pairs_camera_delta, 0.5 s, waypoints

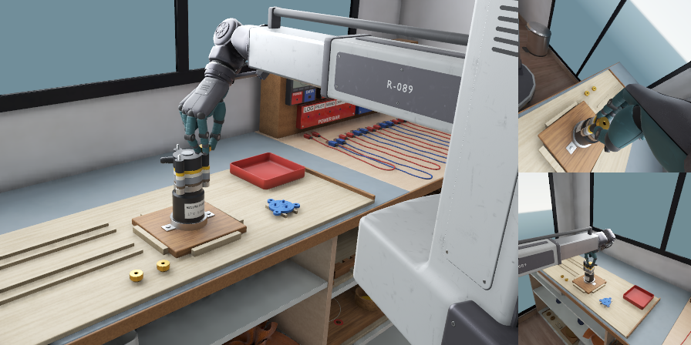R -108 -54 1102, -3 92 39, -57 31 -76, 15, tips 16 32 121, 24 60 122, 6 64 123, -8 29 65, -17 31 57. Base. Camera 572, 3 -92 -38

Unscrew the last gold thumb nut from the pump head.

position x=-1 y=-1 z=+3 rotation rx=+0.2 ry=-28.5 rz=-12.5 grip=-15 thumb thumb_x=-4 thumb_y=+13 thumb_z=-4 index index_x=-1 index_y=-5 index_z=-1 middle middle_x=+1 middle_y=-8 middle_z=-3 ring ring_x=-1 ring_y=+0 ring_z=-1 little little_x=+0 little_y=+0 little_z=+1 | base forward=+0 left=+0 turn_left=+0.0
